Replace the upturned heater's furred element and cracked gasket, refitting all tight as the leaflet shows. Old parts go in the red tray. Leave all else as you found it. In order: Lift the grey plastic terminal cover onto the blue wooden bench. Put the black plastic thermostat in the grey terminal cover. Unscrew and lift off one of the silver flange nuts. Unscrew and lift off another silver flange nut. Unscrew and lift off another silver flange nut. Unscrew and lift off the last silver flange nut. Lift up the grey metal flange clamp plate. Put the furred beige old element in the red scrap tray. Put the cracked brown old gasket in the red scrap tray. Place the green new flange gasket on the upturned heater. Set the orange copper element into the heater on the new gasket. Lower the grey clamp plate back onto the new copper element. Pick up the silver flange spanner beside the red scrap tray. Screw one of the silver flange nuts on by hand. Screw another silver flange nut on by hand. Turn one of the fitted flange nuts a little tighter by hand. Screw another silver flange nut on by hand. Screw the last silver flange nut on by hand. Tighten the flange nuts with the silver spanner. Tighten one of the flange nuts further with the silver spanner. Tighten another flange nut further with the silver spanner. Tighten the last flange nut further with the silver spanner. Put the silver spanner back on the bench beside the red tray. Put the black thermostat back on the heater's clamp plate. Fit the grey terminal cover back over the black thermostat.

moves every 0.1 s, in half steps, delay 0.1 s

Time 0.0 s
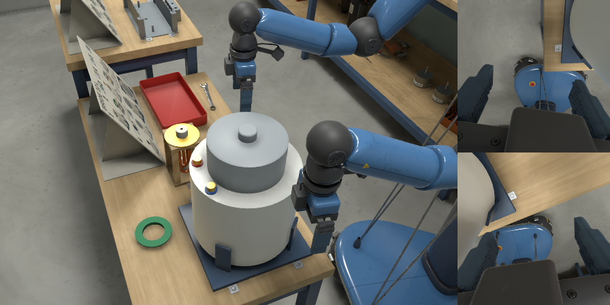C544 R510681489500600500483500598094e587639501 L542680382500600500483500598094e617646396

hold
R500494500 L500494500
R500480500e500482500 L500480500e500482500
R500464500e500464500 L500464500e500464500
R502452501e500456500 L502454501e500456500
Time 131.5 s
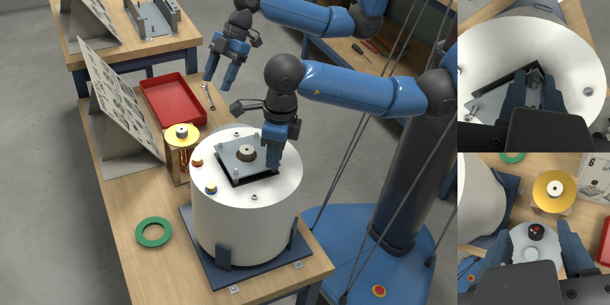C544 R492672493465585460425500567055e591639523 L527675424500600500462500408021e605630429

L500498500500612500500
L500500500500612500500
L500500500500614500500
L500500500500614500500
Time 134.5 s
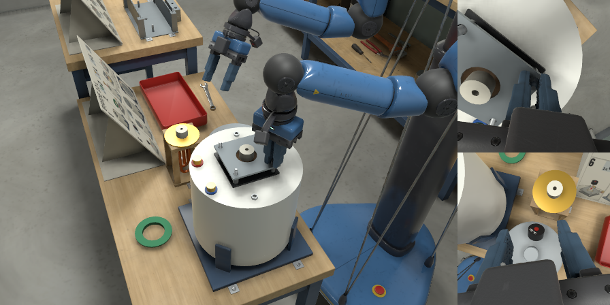C544 R492672493465585460425500567055e591639523 L527674424500600500580500439012e605629429

L500498500500388500500
L500498500500388500500
L500498500500388500500
L500498500500388500500
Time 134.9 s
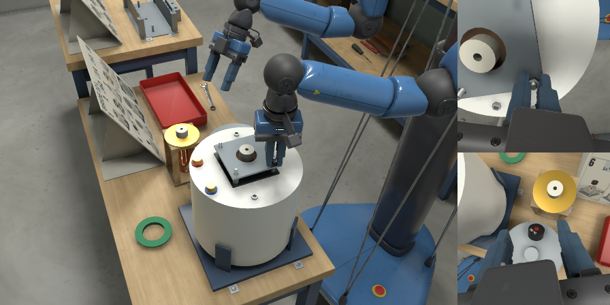C544 R492672493465585460425500567055e591639523 L527674424500600500599500515012e605630429

L500498500500386500500
L500500500500386500500
L500500500500388500500
L500500500500388498500
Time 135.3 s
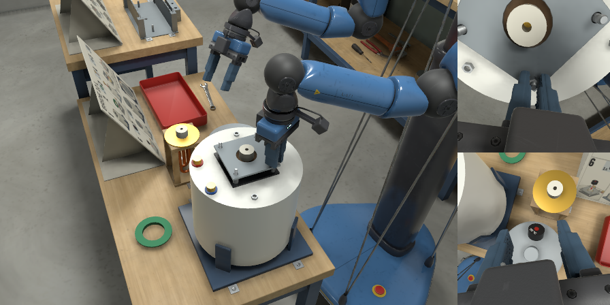C544 R492672493465585460425500567055e591639523 L527674424500600500552500586012e606630429

L500500500500388498500
L500498500500388500500
L500498500500386500500
L500498500500386500500
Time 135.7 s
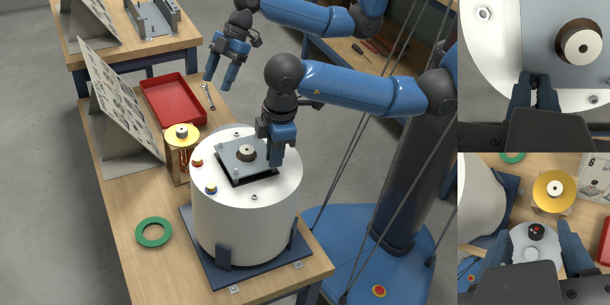C544 R492672493465585460425500567055e591639523 L527674424500600500468500595012e605630429

L500498500500388500500
L500498498500388500500
L500498498500386500500
L500498498498386500500
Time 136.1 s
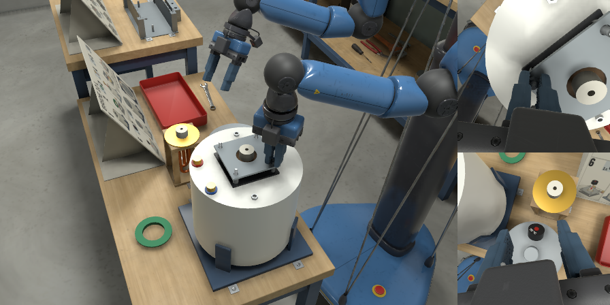C544 R492672493465585460425500567055e591639523 L527674424500600500407500537012e605630429

L500498498500388498500
L500498498500388500500
L500498498498386500500
L500498498498388500500
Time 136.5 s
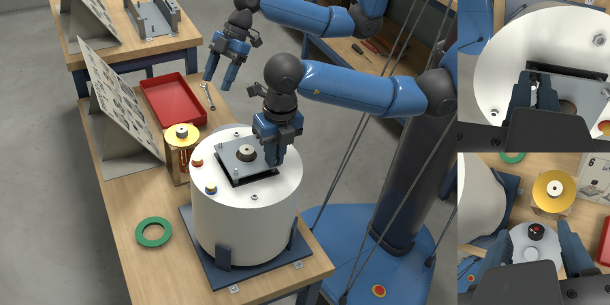C544 R492672493465585460425500567055e591639523 L527674424500600500412500452012e605630429

L502498498498388500500
L502500500500394500500
L502500500500434500500
L502500500500478498510
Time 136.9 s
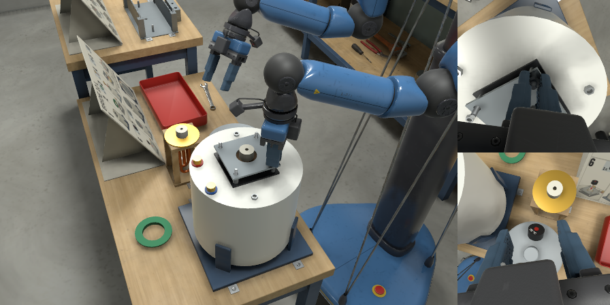C544 R492672493465585460425500567055e591639523 L527674424500600500478500402012e605630429

L502500500500498498509
hold
hold
L500498500500508500500
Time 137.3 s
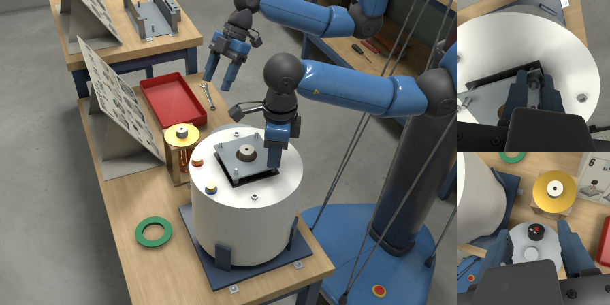C544 R492672493465585460425500567055e591639523 L527674424500600500487500401022e605629429

L500498500500548500500
L500500500500592500500
L500500500500608500500
L500498500500612500500
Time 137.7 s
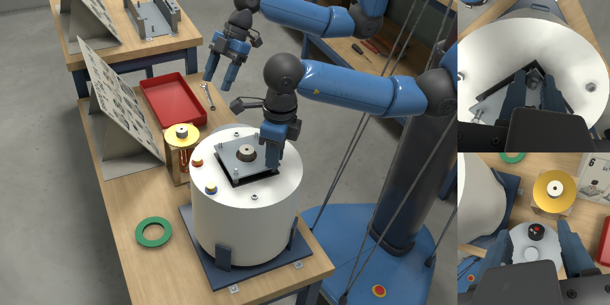C544 R492672493465585460425500567055e591639523 L527674424501600500452500412021e605629429

L500498500500614500500
L500500500502612500500
L500500500502612500500
L500500500500614500500
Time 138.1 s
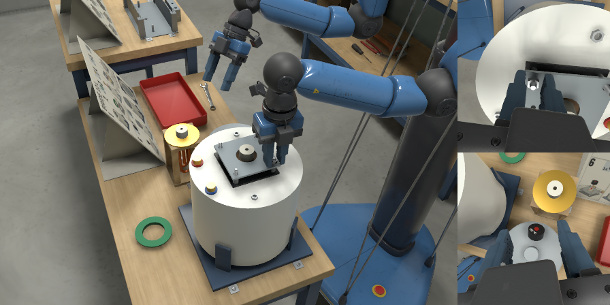C544 R492672493465585460425500567055e591639523 L527674424501600500402501479021e605629429

L500500500500614500500
L502500500500612500500
L500498500500612500500
L500498500500612500500
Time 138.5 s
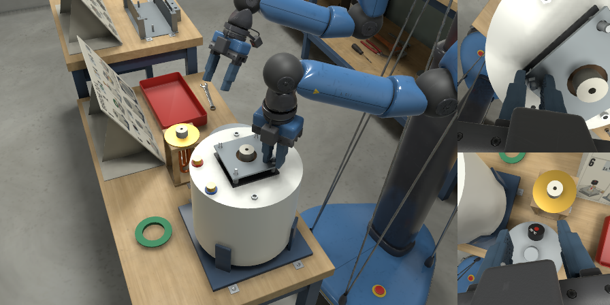C544 R492672493465585460425500567055e591639523 L527674424500600500421500562021e605629429

L500500500502614500500
L502500500502614500500
L500500500500612500500
L500500500500612500500
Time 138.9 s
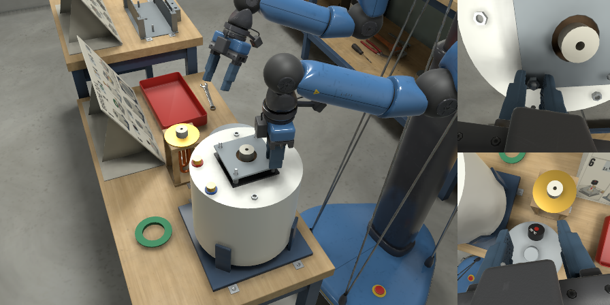C544 R492672493465585460425500567055e591639523 L527674424500600500497500600021e605629429

L500498500500612500500
L500498500500612500500
L500500500500614500500
L500500500500614500500
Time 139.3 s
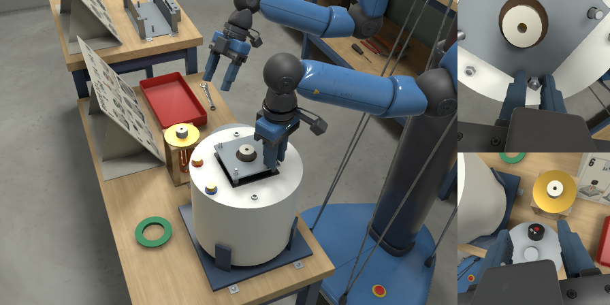C544 R492672493465585460425500567055e591639523 L527674424500600500574500567021e605629429

L500500500500612500500
L502500500500612500500
L502498500500612502500
L500498502502604500479
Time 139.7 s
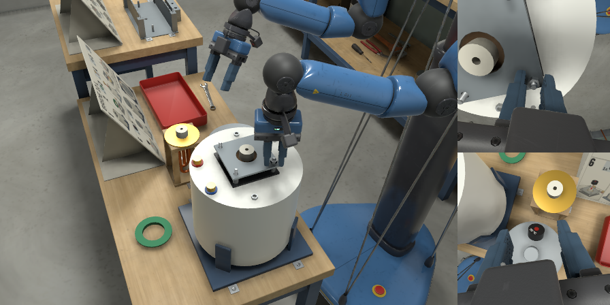C544 R492672493465585460425500567055e591639523 L527674424501600500599499486021e605629429

L500500500500566500500
L500500500500524500500
hold
hold
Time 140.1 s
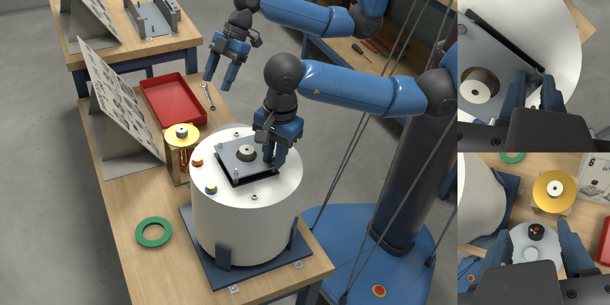C544 R492672493465585460425500567055e591639523 L527674424500600500579500439021e605629429

hold
hold
hold
hold
L500500500500452500500
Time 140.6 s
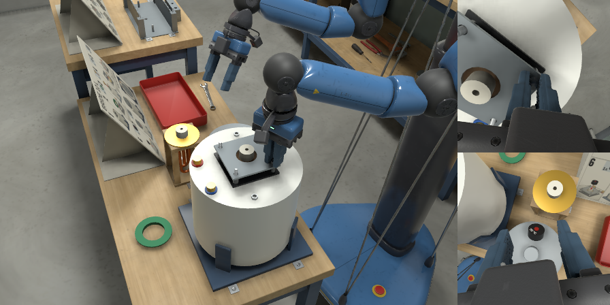C544 R492672493465585460425500567055e591639523 L527674424501600500579500439012e605629429

L500500500500402500500
L500500500500388500500
L500500500500388500500
L500500500498388500500
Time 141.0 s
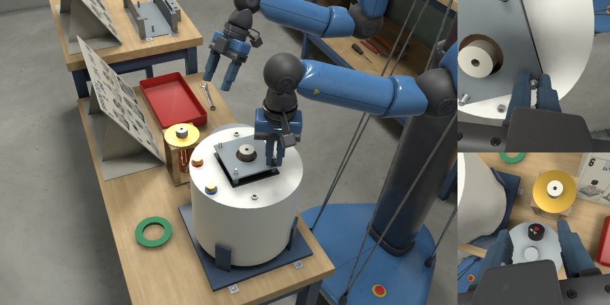C544 R492672493465585460425500567055e591639523 L527674424500600500600500504012e605629429

L500500500498388500500
L500500500500388500500
L500500500500386500500
L500500500500386500500
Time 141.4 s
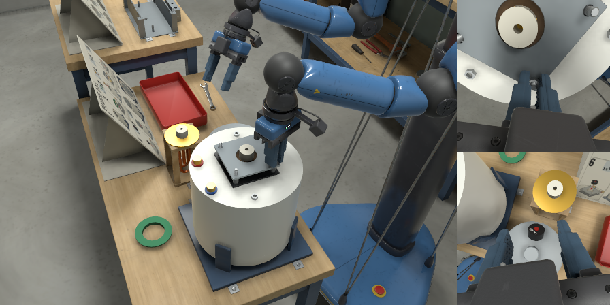C544 R492672493465585460425500567055e591639523 L527674424500600500561500579012e605630429

L500500500500388500500
L500500500500388500500
L500500500500386500500
L500500500500386500500
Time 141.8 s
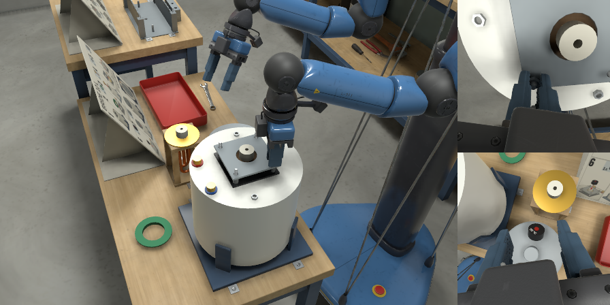C544 R492672493465585460425500567055e591639523 L527674424500600500479500598012e605630429

L500500500500388500500
L500500500500388500500
L500500500500386500500
L500500500500388500500
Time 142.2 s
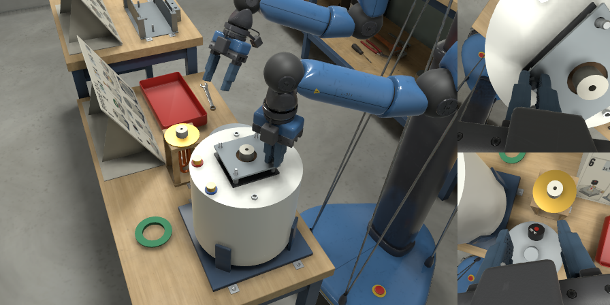C544 R492672493465585460425500567055e591639523 L527674424500600500411500546012e605630429

L500500500500388500500
L500500500500386500500
L500500500500386500500
L500500500500386500500
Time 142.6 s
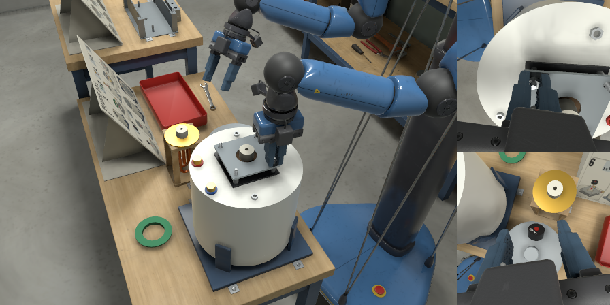C544 R492672493465585460425500567055e591639523 L527674424500600500408500462012e605630429

L500500500500388500500
L500500500500388500500
L500500500500396500500
L500500500500436500500
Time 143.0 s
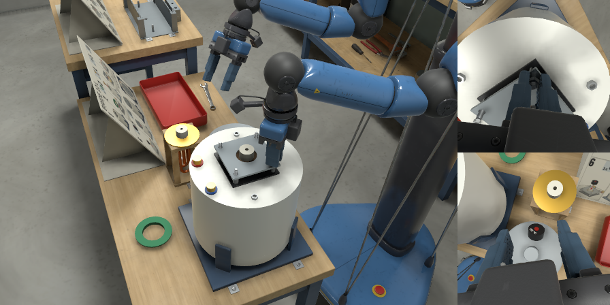C544 R492672493465585460425500567055e591639523 L527674424500600500469500405012e605630429

L500500500500478500510
L500500500500496500509
hold
hold
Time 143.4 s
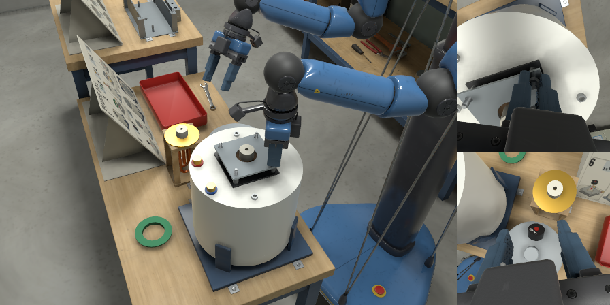C544 R492672493465585460425500567055e591639523 L527674424500600500487500401012e605630429

hold
hold
L500498500500508500500
L502498500500548500500
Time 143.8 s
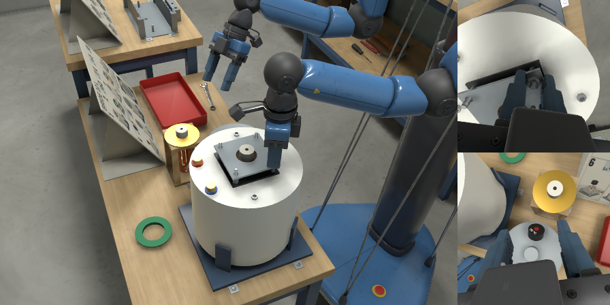C544 R492672493465585460425500567055e591639523 L527674424500600500486500401021e605630429

L502500500500592500500
L500500500500610500500
L500500500500612500500
L500500500500612500500
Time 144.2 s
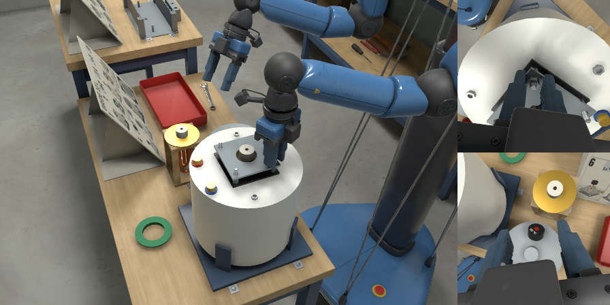C544 R492672493465585460425500567055e591639523 L527674424500600500427500432021e605630429

L500500500500614500500
L500498500500612500500
L500498500500612500500
L500500500500612500500
